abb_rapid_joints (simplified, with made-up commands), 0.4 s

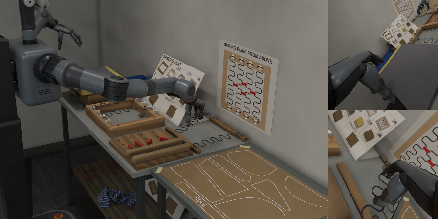R joints 46 78 -54 86 91 -41 -7, 654 -408 90, 3 1 -100, 92 38 3, 71, tips 17 3 124, 28 90 125, 6 90 124, -13 42 57. L joints -5 54 48 117 88 -95 -22, 430 489 277, 16 -7 -98, -86 49 -18, 96, tips 17 13 122, 29 -106 123, 6 -107 125, -18 -107 121. Torso joints 644. Base. Camera -581 -1996 960, 52 77 -38, 83 -56 1
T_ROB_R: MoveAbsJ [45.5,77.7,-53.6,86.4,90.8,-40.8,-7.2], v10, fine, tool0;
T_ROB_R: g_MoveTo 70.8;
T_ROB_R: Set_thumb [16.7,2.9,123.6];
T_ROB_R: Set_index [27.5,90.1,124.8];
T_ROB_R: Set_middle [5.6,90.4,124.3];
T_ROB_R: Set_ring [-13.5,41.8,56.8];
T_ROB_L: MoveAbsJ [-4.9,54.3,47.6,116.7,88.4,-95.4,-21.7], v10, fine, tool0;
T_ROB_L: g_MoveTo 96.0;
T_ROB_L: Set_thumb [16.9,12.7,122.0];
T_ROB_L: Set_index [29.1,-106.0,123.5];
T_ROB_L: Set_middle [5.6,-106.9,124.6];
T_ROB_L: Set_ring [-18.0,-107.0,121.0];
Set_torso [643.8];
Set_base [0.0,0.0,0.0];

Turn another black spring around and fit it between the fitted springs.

T_ROB_R: MoveAbsJ [38.9,81.3,-44.7,93.0,112.4,-52.5,-44.0], v300, fine, tool0;
T_ROB_R: g_MoveTo 56.0;
T_ROB_R: Set_thumb [16.8,12.4,124.5];
T_ROB_R: Set_index [27.6,84.7,125.1];
T_ROB_R: Set_middle [5.6,86.1,123.8];
T_ROB_R: Set_ring [-13.2,41.0,57.2];
T_ROB_L: MoveAbsJ [-4.9,54.3,47.6,116.7,88.3,-95.3,-21.7], v10, fine, tool0;
T_ROB_L: Set_thumb [16.8,12.6,122.0];
Set_base [0.1,-0.1,0.0];
